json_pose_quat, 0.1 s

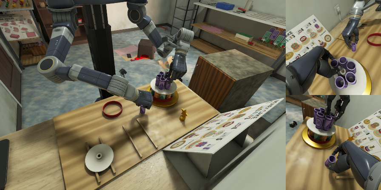R 540 -4 78, -23 12 -96, 34 94 4, 17, tips 15 24 124, 15 69 125, 6 44 73, -10 40 65, -21 39 59. L 517 172 159, -9 -24 -97, -87 49 -4, 16, tips 15 -26 124, 15 -68 125, 6 -45 63, -10 -43 56, -22 -41 51. Base. Camera 946 -282 607, -60 40 -69, 52 85 5
{"right": {"position": [0.540, -0.004, 0.078], "rotation": [0.126, -0.170, -0.976, -0.042], "gripper": 0.017, "thumb": [0.015, 0.024, 0.124], "index": [0.015, 0.069, 0.125], "middle": [0.006, 0.044, 0.073], "ring": [-0.010, 0.040, 0.065], "little": [-0.021, 0.039, 0.059]}, "left": {"position": [0.517, 0.172, 0.159], "rotation": [0.101, 0.496, -0.859, 0.082], "gripper": 0.016, "thumb": [0.015, -0.026, 0.124], "index": [0.015, -0.068, 0.125], "middle": [0.006, -0.045, 0.063], "ring": [-0.010, -0.043, 0.056], "little": [-0.022, -0.041, 0.051]}, "base": [0.000, 0.000, 0.000]}

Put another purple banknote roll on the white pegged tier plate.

{"right": {"position": [0.541, -0.004, 0.076], "rotation": [0.125, -0.171, -0.976, -0.042], "gripper": 0.012, "thumb": [0.015, 0.027, 0.124], "index": [0.015, 0.066, 0.125], "middle": [0.006, 0.043, 0.075], "ring": [-0.010, 0.040, 0.066]}, "left": {"position": [0.517, 0.171, 0.159], "gripper": 0.020, "thumb": [0.015, -0.022, 0.124], "index": [0.015, -0.069, 0.125], "little": [-0.021, -0.041, 0.051]}}
